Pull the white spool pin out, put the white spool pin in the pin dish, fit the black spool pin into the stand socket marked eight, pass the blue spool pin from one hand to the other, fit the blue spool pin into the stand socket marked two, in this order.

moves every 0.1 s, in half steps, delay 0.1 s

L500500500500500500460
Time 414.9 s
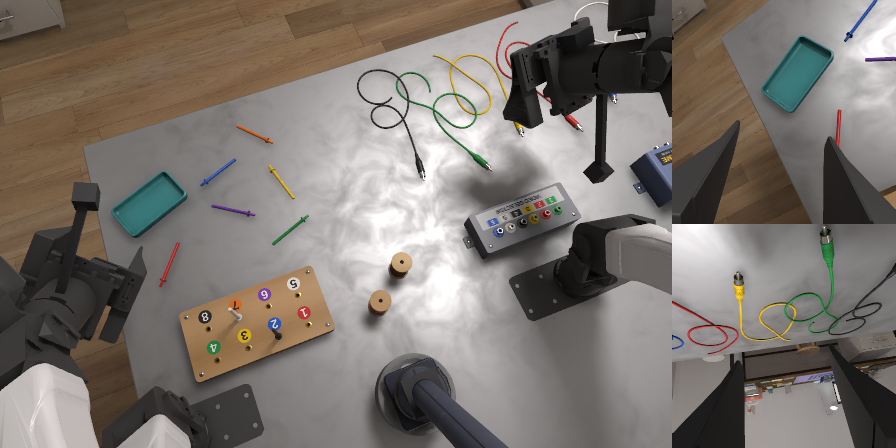C568 R573633354461570559414495449075 L428637302483579558583543465075

L506498496500506496460
L518498489498516490460
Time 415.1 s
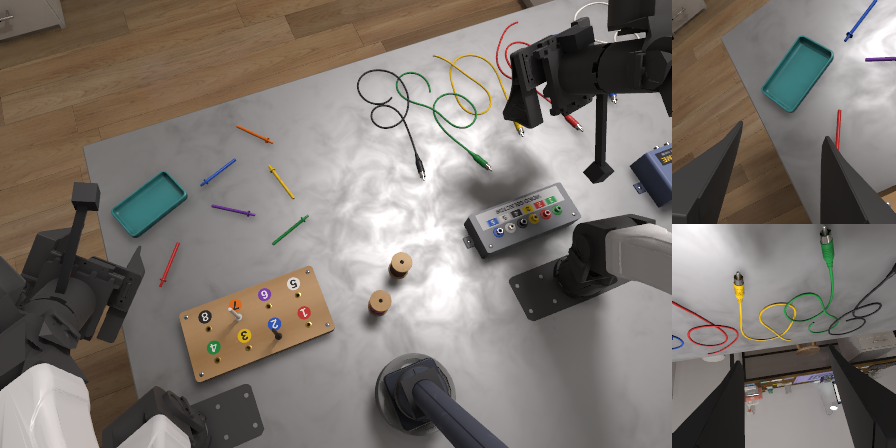C568 R573633354461570559414495449075 L428637302484579558583543465047

L532496482497526483500
L540492481498532481500
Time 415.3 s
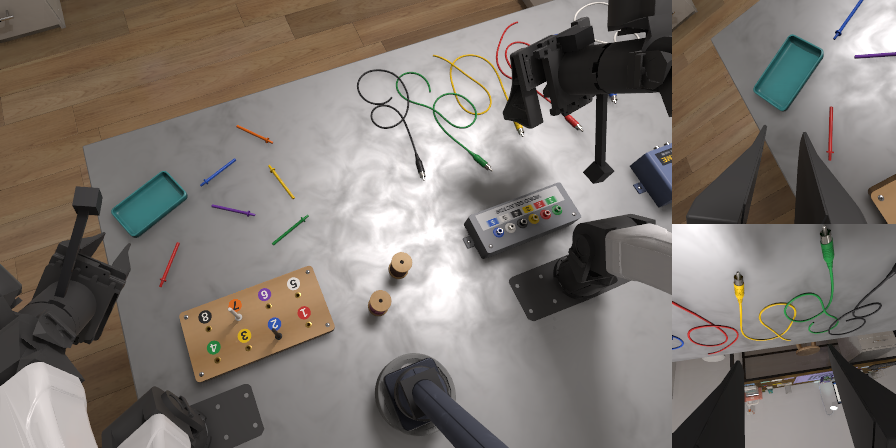C568 R573633354461570559414495449075 L431638300492581558582538458031

L543490478500534480500
L544490476500536480500
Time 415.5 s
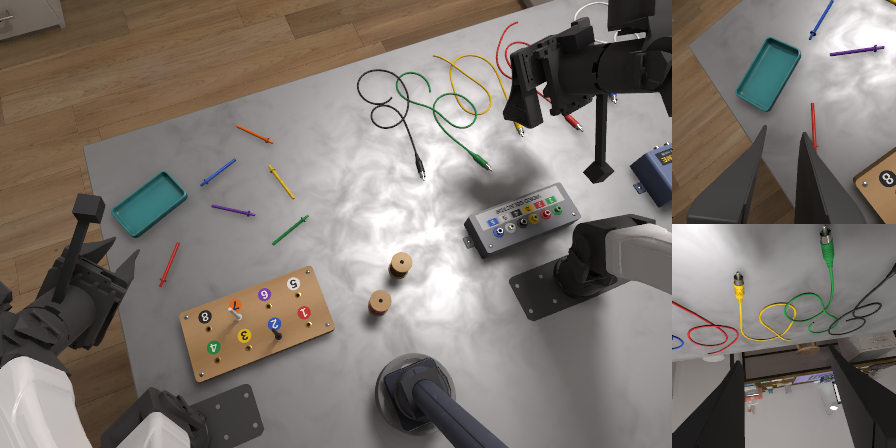C568 R573633354461570559414495449075 L435638298504582557579532449031

L545490474498536479500
L544490476498536479500
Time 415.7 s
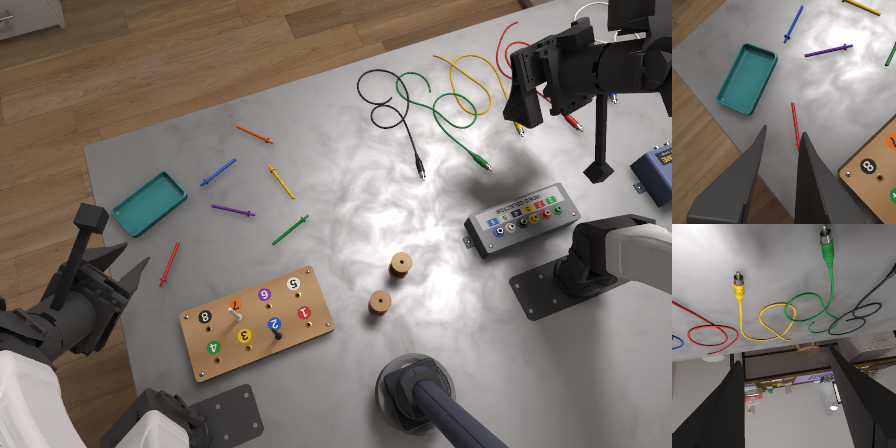C568 R573633354461570559414495449075 L440637296516582555575527439031

L546490477499536478500
L545490479499536478500
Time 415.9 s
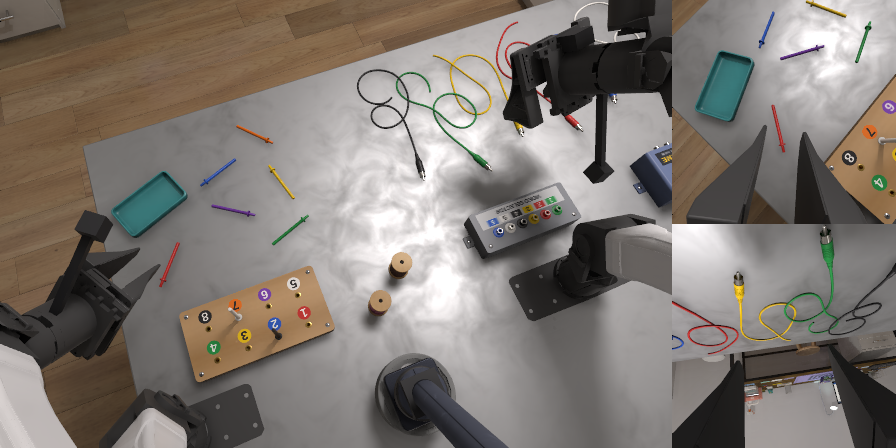C568 R573633354461570559414495449075 L444637293528581552569521431031

L546490477499538478500
L547492475498540479500
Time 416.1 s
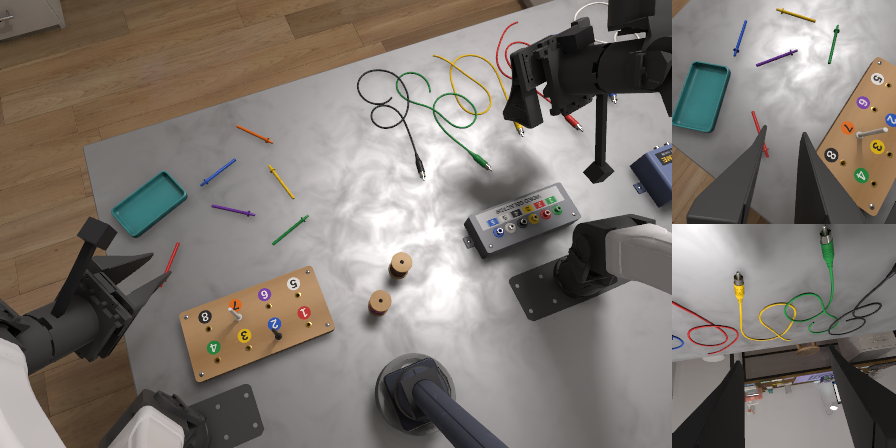C568 R573633354461570559414495449075 L449637291539579547561515423031

L547492473499540478500
L545492474499538478500
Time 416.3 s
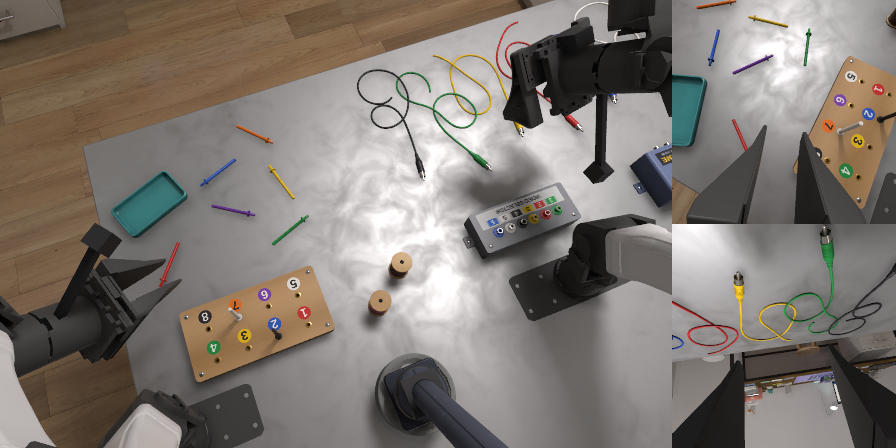C568 R573633354461570559414495449075 L453637288551576540552510415031

L544492476498536479500
L541492477500534480500
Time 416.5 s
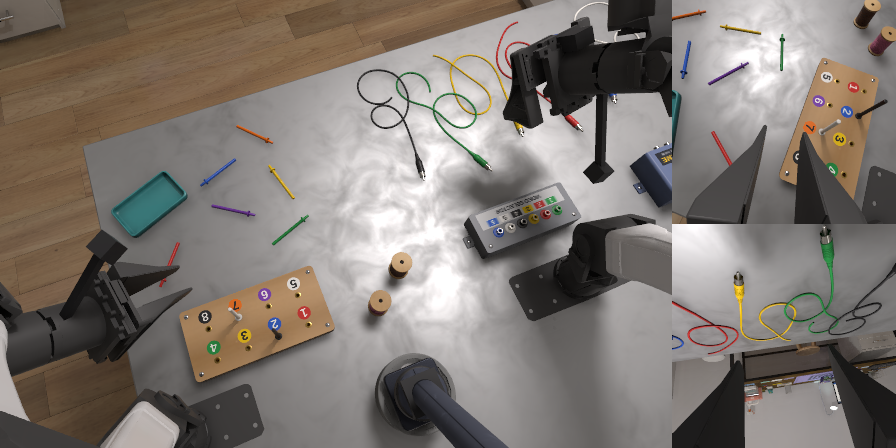C568 R573633354461570559414495449075 L457637285560573533542506410031

L536492479499530482500
L528494482499522484500
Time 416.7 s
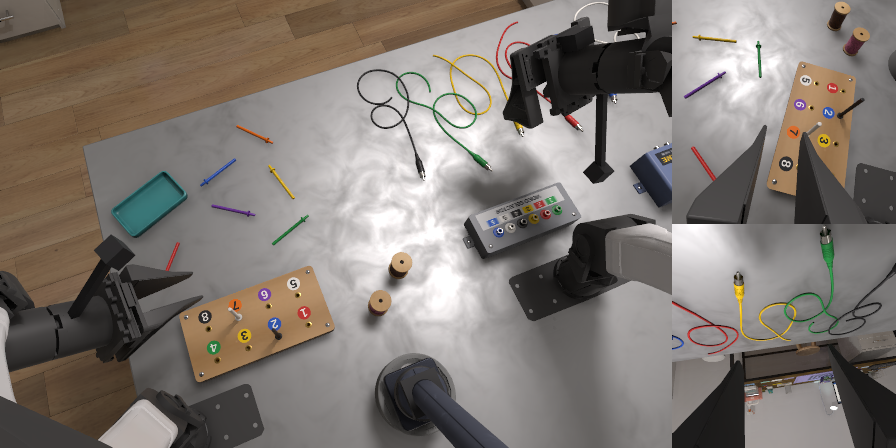C568 R573633354461570559414495449075 L461636283567570526533503406031

L518494489499514488500
hold
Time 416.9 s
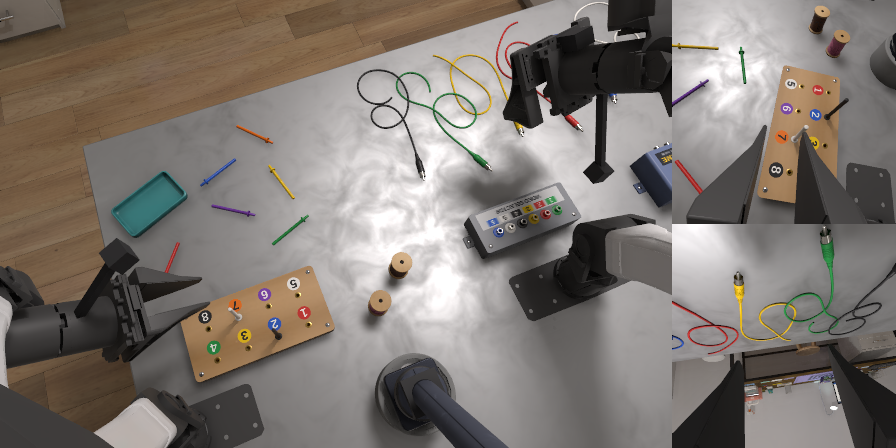C568 R573633354461570559414495449075 L462636282570567522529502404031

L504496500
hold
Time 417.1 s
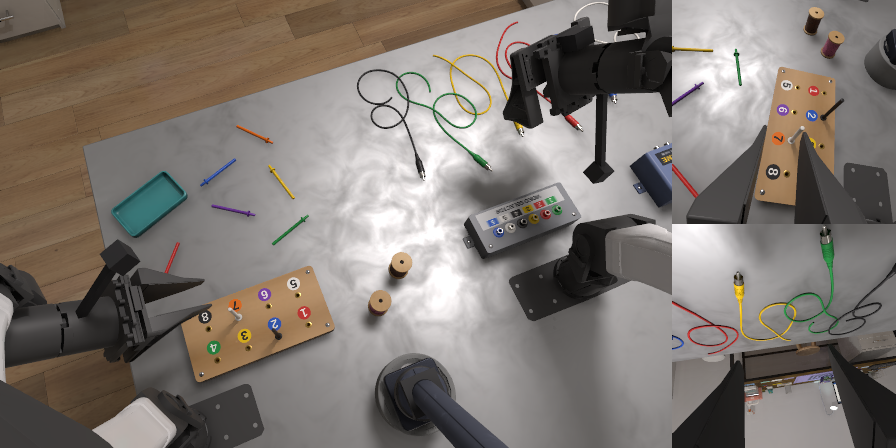C568 R573633354461570559414495449075 L463636281571567521528501404031

L502496501501502498492
L510508493502504501500
L517526482501508503500
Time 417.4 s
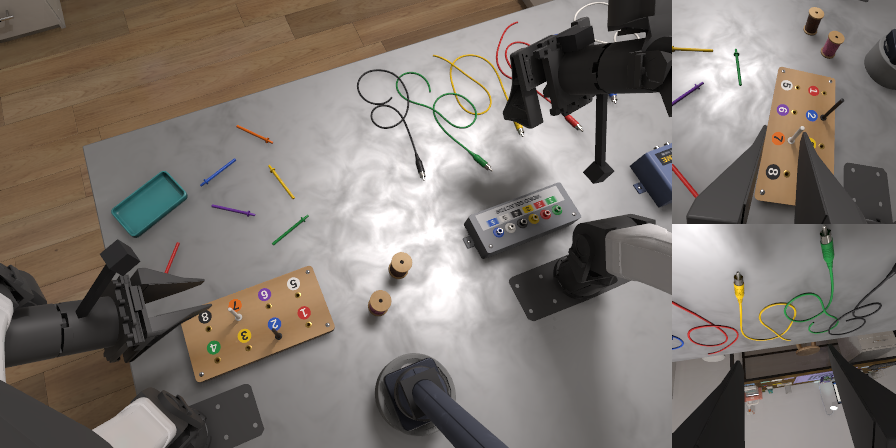C568 R573633354461570559414495449075 L463636281571567521528501404023

L526542477500510504500
L528548478498510504500
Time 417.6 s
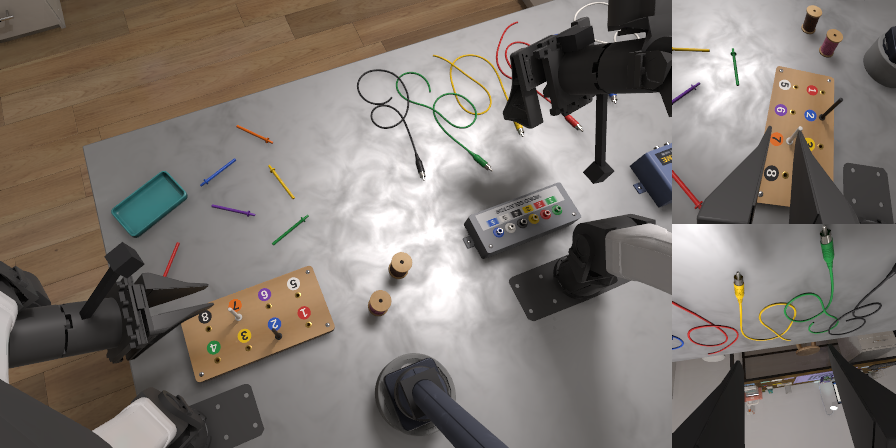C568 R573633354461570559414495449075 L464639280571567520526501403023

L526546486498510504500
L520538494
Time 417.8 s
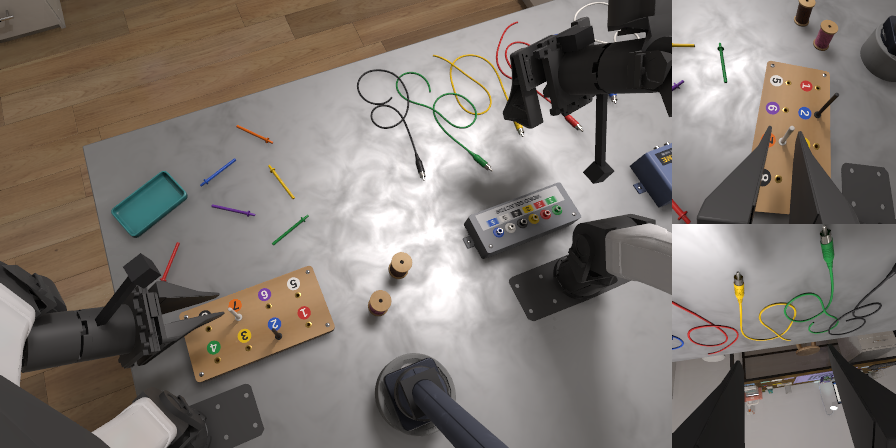C568 R573633354461570559414495449075 L467643278571568518523501403023

L514528498499506502500
hold
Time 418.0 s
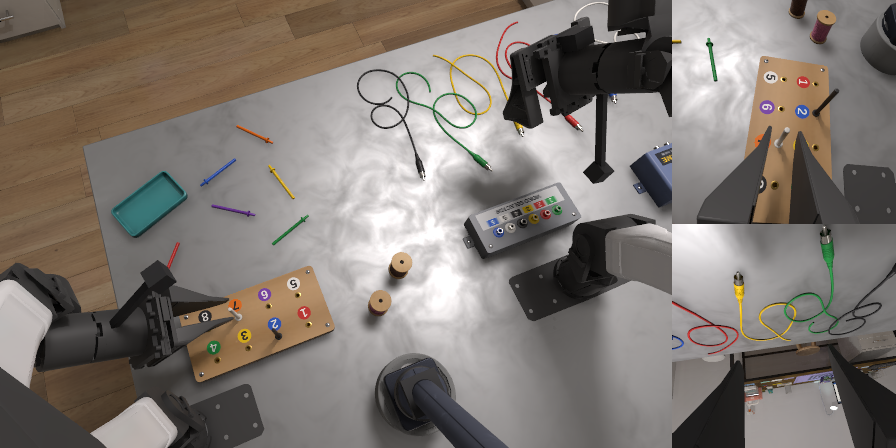C568 R573633354461570559414495449075 L468646278570569516520502402023

L505506498
hold
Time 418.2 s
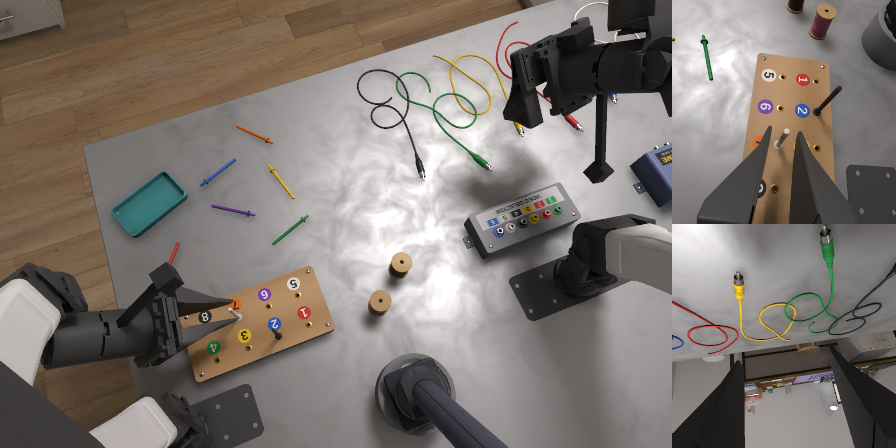C568 R573633354461570559414495449075 L469647278570569515519502402023

L505502498499500497478
hold
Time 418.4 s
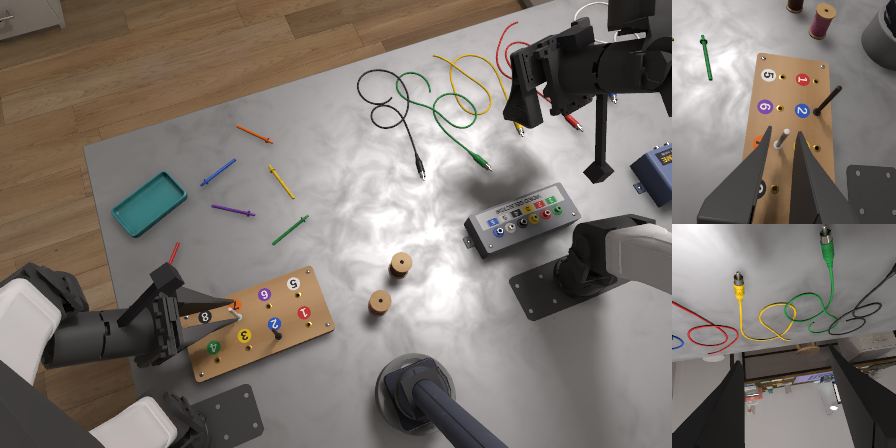C568 R573633354461570559414495449075 L469647278570569515519502402023

hold
hold
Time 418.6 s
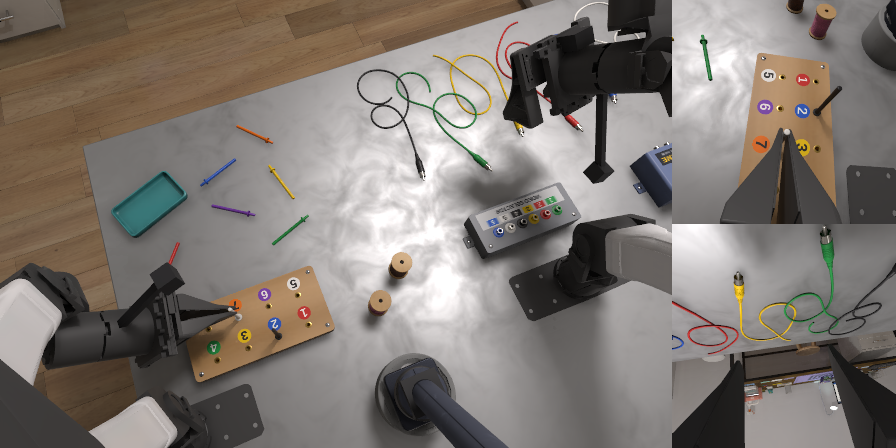C568 R573633354461570559414495449075 L469647278571569515519502402004

hold
hold
L503482503502498496500
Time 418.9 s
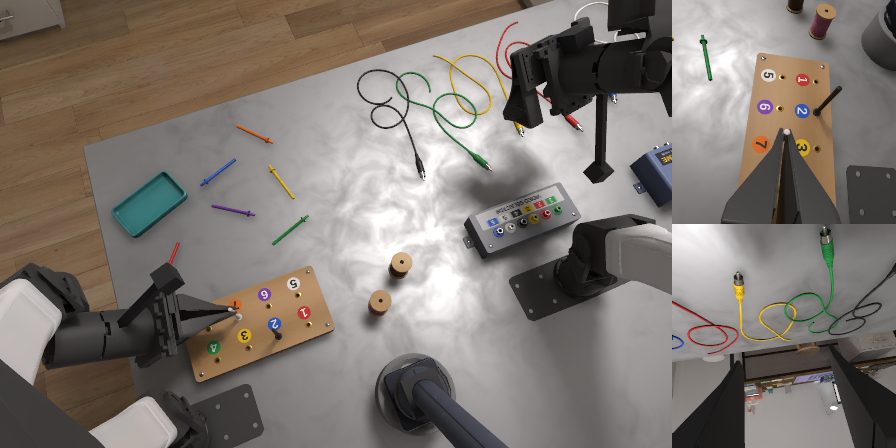C568 R573633354461570559414495449075 L469647278571569515519502402004

L504464506502498495500
L505450509
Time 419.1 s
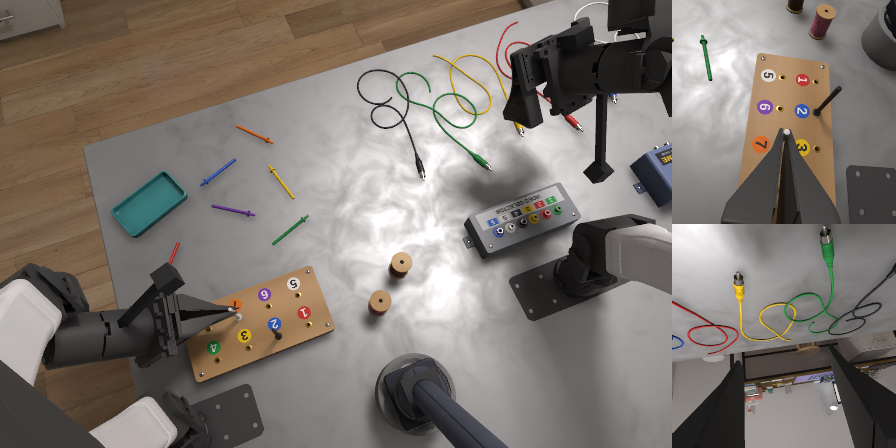C568 R573633354461570559414495449075 L469646278570569516520502402004

L503444508
L502454505503498497500
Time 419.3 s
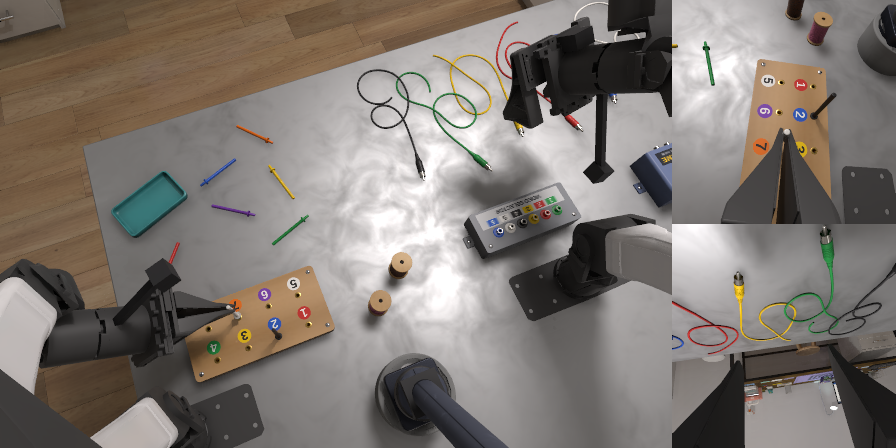C568 R573633354461570559414495449075 L469642278571569516520502402004

L500468500502500501500
hold
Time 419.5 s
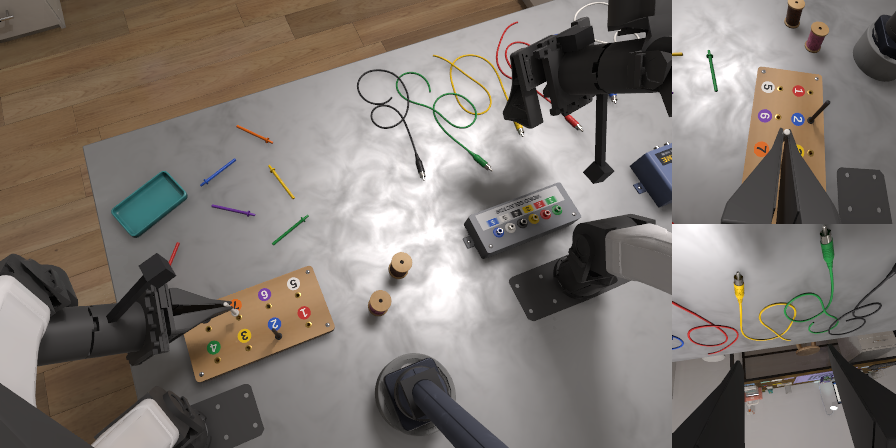C568 R573633354461570559414495449075 L469639278571569516520502402004

hold
hold
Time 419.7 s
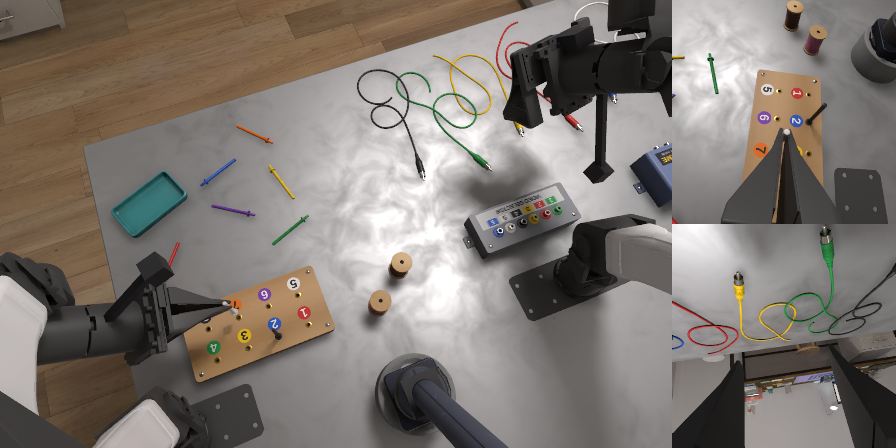C568 R573633354461570559414495449075 L469639278571569516520502402004

R471492487501490498460 L491498509508510506500
R441486471500482496460 L482502516517520512500
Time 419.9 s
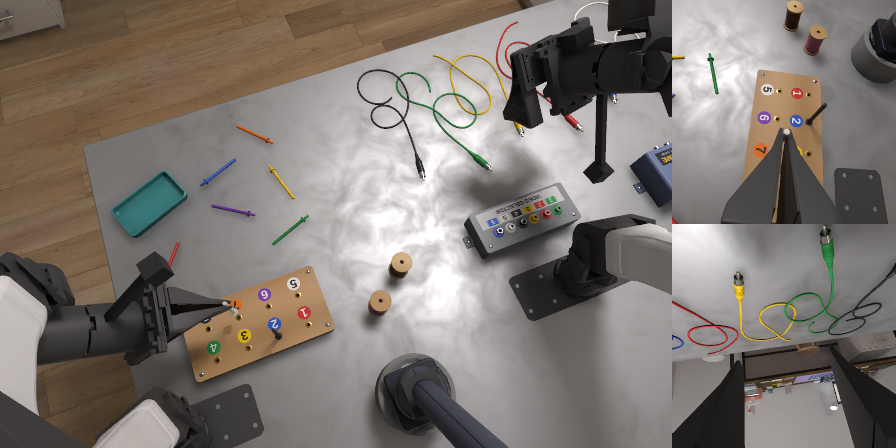C568 R571633354460571559415495448070 L469638278571569516518503402004

R413480454499472493460 L475504521523528517500
R401476446498468490500 L473504525525530518500
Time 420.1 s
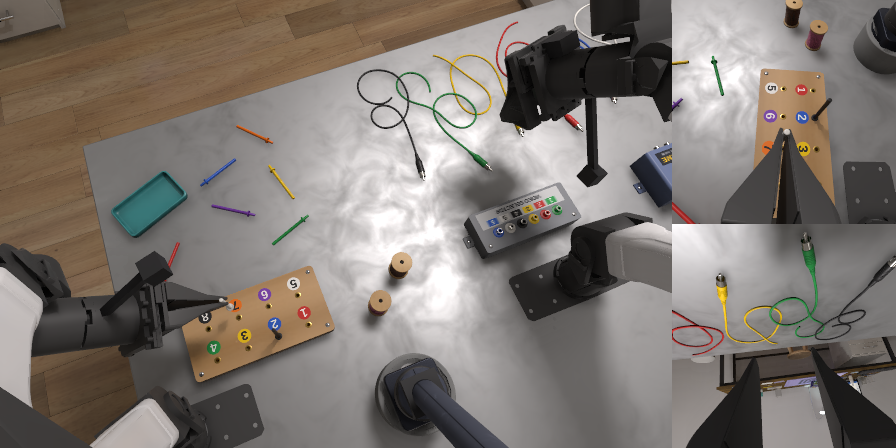C568 R564632349457572554419497441031 L467639280569571515510511401004

R396476439500464491500 L472502527525532518500
R395482432499462493500 L472504527525534518500
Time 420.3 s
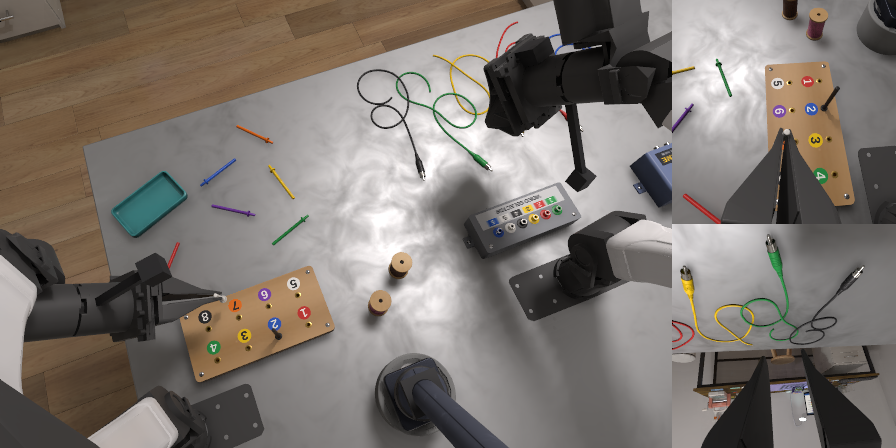C568 R553630344453573549427499432030 L464639282566574514500519402004

R402490426497464492500 L472504527527534519500
R407494424496464489500 L471504529527532519500
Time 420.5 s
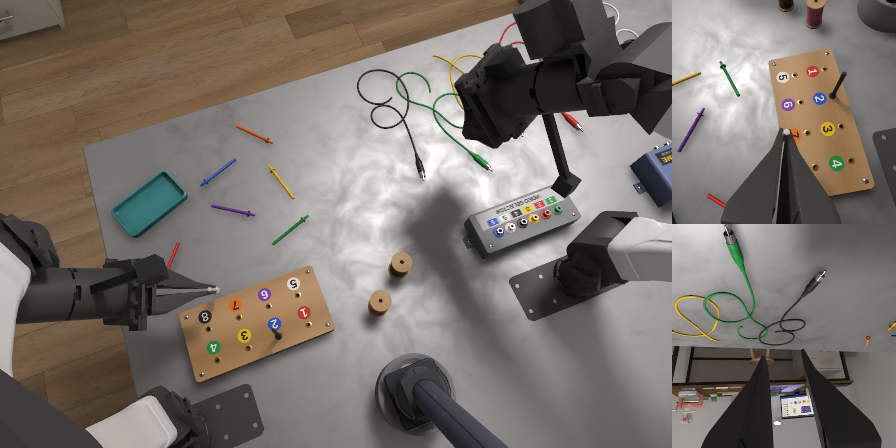C568 R544630337449575543435500424030 L462639285564576513488526404004

R409496421498464490500 L470504528527532519500
R409498421501464494500 L470504528525532518500
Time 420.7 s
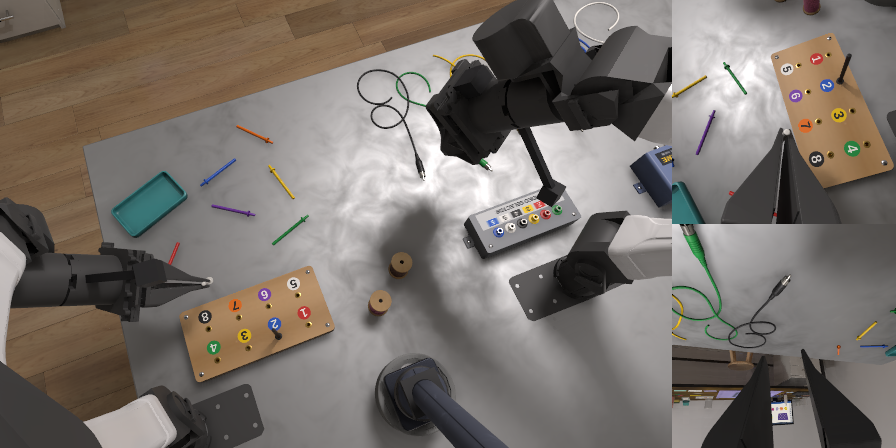C568 R535629330447577536444501417030 L460639287561578513478533408004

R412498414499464493500 L471504529527534519500
R413498412499464493500 L471504529527534519500
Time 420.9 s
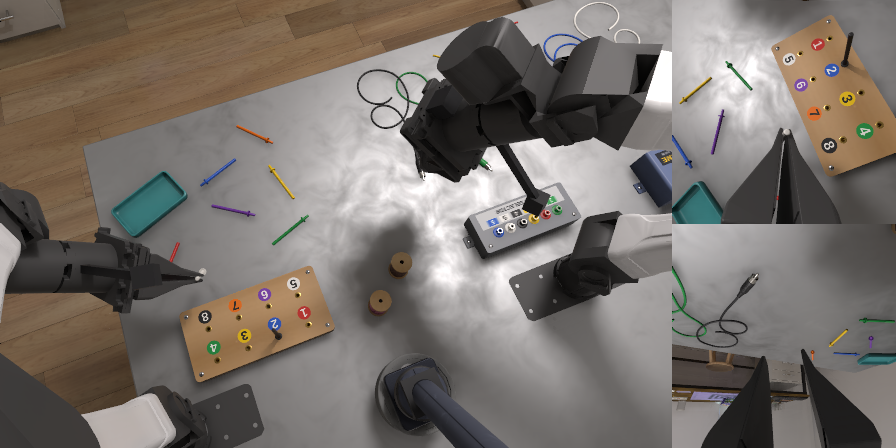C568 R527630322445578530454502411030 L457639289558580514467539414004

R415502406499464493500 L470504528527534519500
R421510404499464493500 L470506528525532518500
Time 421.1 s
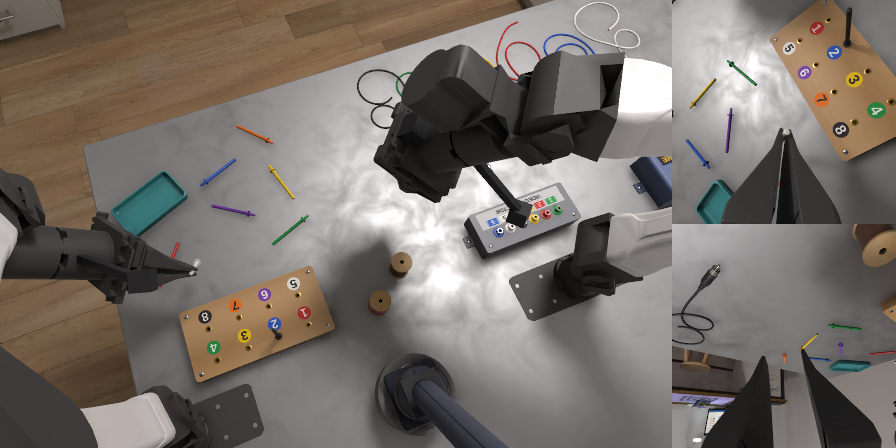C568 R519630314444579523466502406030 L455640291556582514456544421004

R423514399497462492500 L469508530527532519500
R422514396497460492500 L471508531526532521500
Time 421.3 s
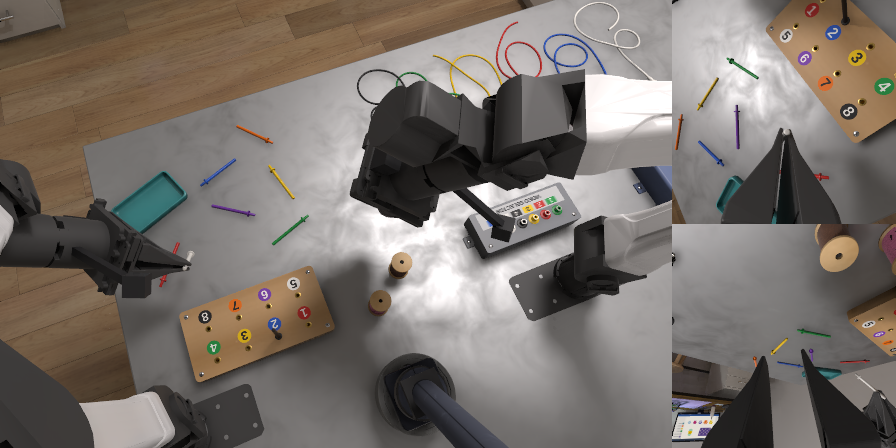C568 R512632304444581515477502403030 L453640294553583516446547430004

R423516394497458492500 L471506531526532521500
R427520394497456492500 L471506531525534518500
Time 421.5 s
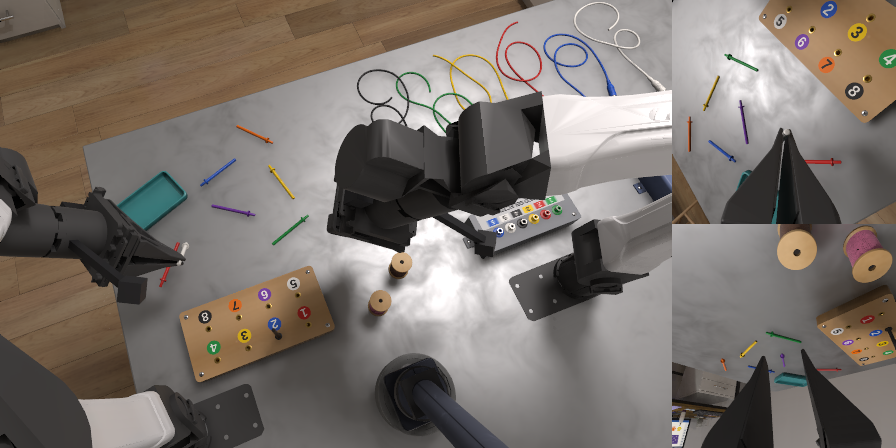C568 R505634295445583507490502400030 L450641296549585518437549440004

R438526399497458492500 L471506529525534518500
R447528405497462492500 L473508530525532518500
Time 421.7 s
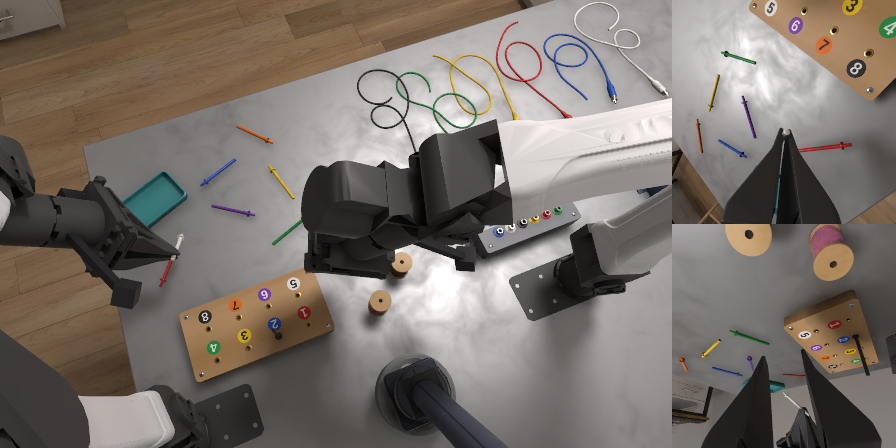C568 R500636286446584499503501400030 L448641298547586519429550451004

R462524425499468493500 L473506530527532519500
R472516445498476495500 L471508531527532519500
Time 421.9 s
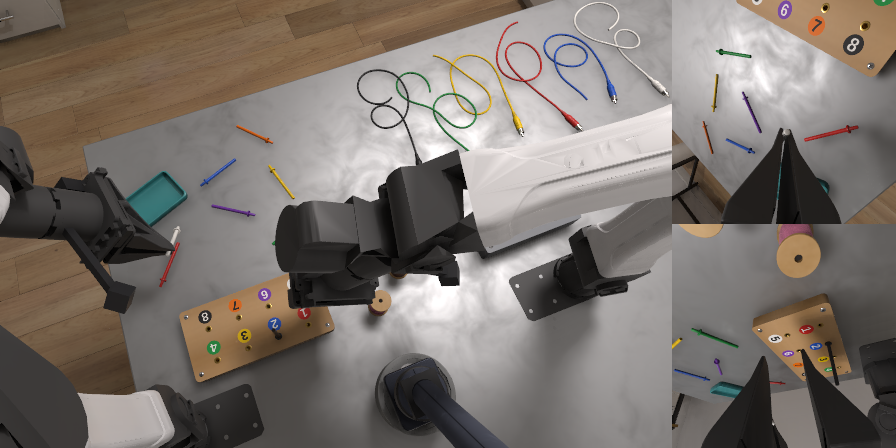C568 R496639279449586493514500401030 L446642301545587522422550462004

R486508469499486497500 L471508531526534521500
R492504483 L471508531524532520500
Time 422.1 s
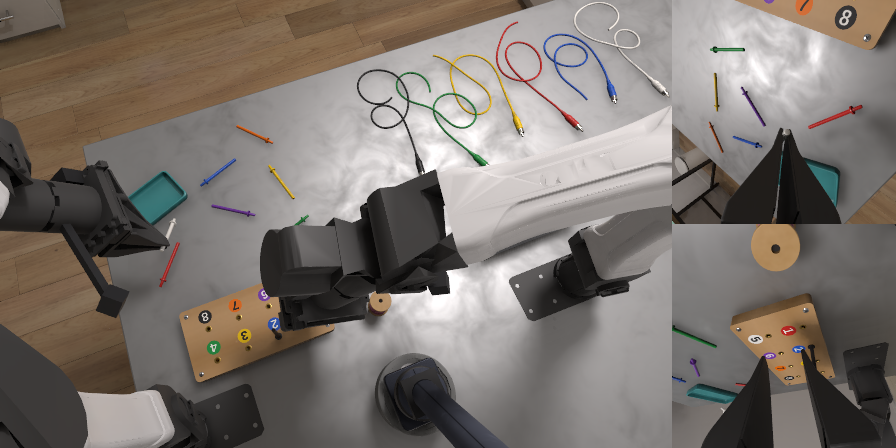C568 R494639276450586491518500402030 L443643303542587524416548474004

L472508531525532518500
L472508531525532518500
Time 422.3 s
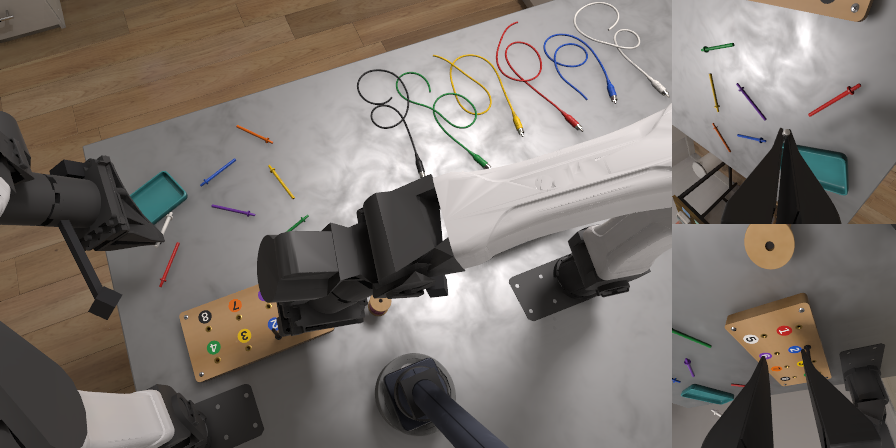C568 R494640276450586491518500402030 L441643305540588527412545486004

L474514528525534518500
L478518525523534517500
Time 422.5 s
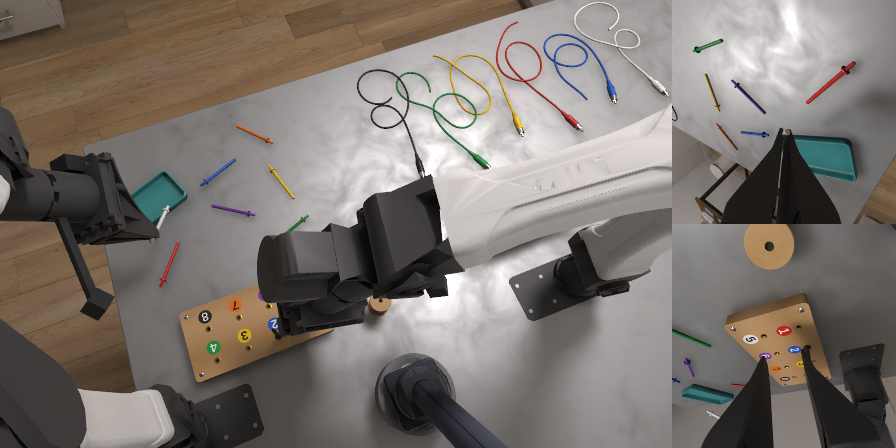C568 R494640276450586491518500402030 L439644307538587530409541499004

L476518524524532515500
L477518522524530515500
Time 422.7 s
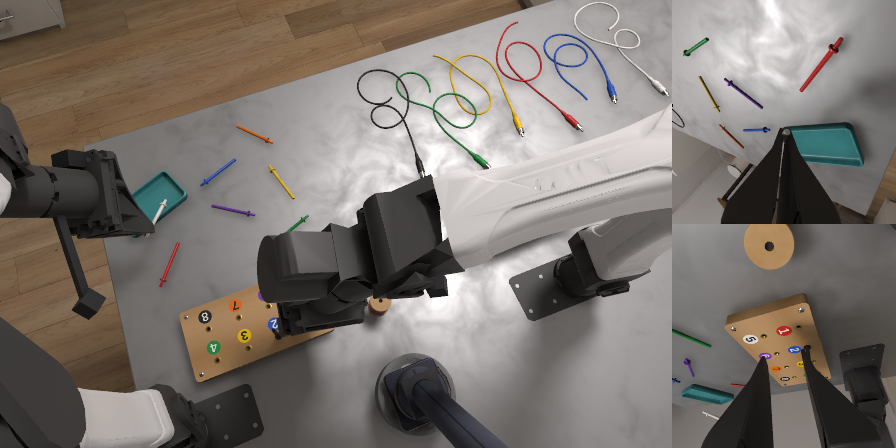C568 R494640276450586491518500402030 L436645310537587533407535511004

L477518520523530513500
L479520521523530513500
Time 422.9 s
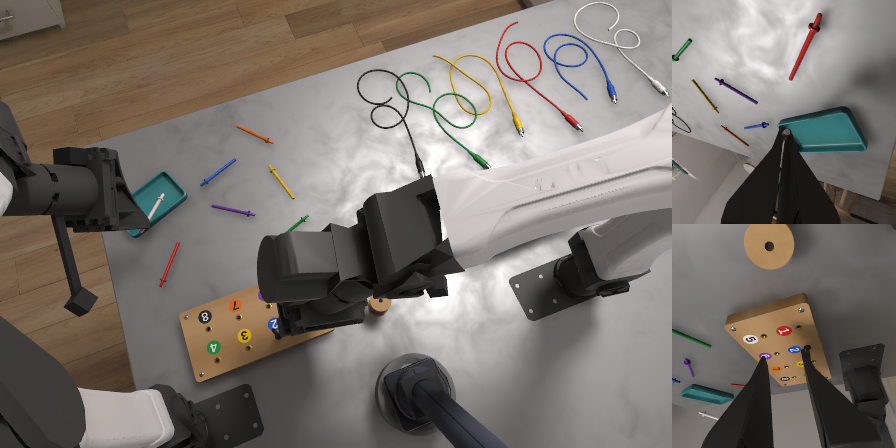C568 R494640276450586491518500402030 L434646312536586536407529523004

L478518523525532513500
L478518523524532515500
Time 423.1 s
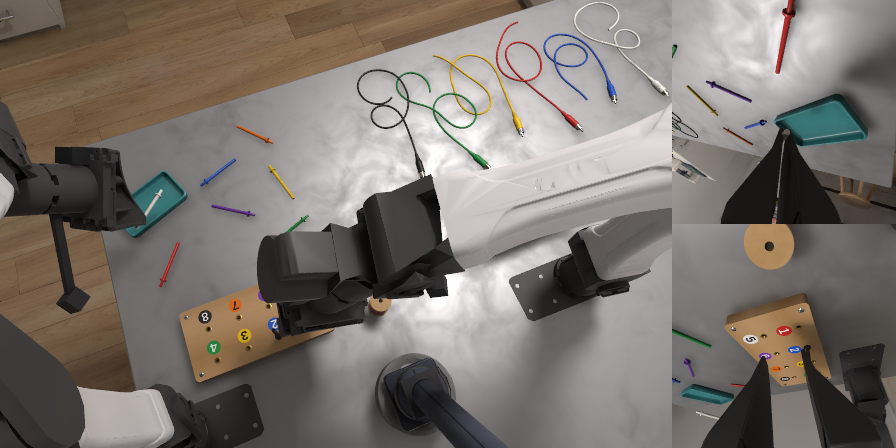C568 R494640276450586491518500402030 L432648314535585540409522534004

L478518523524532515500
L480520524523530513500
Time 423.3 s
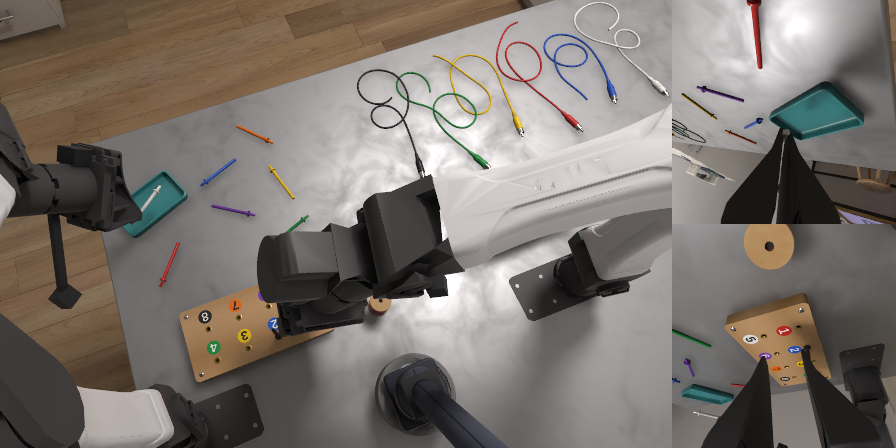C568 R494640276450586491518500402030 L430649317534584543412513545004

L480520524523530513500
L483518523521528512500
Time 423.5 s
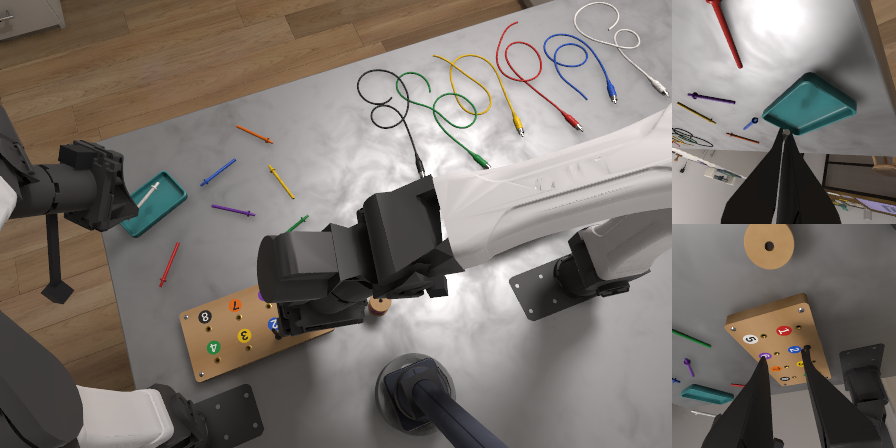C568 R494640276450586491518500402030 L428650319535582545416506554004

L485516518517524510500
L491514511513518506500
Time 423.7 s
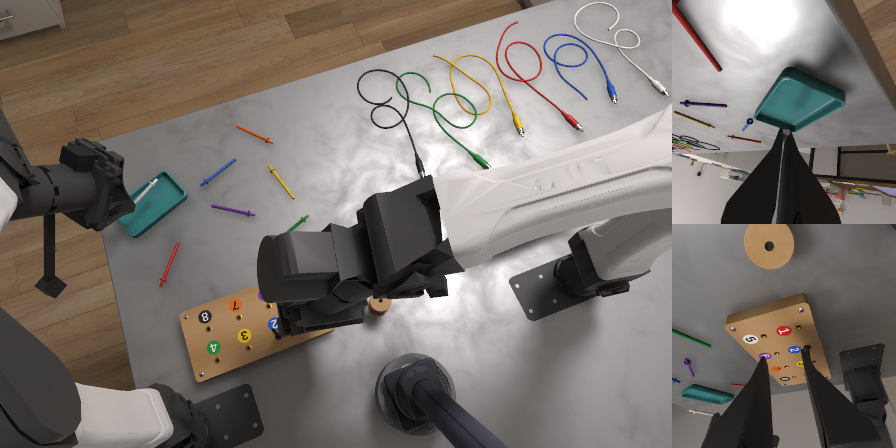C568 R494640275450586491518500402030 L426651321535581548421498561004

hold
L500510500503504499500
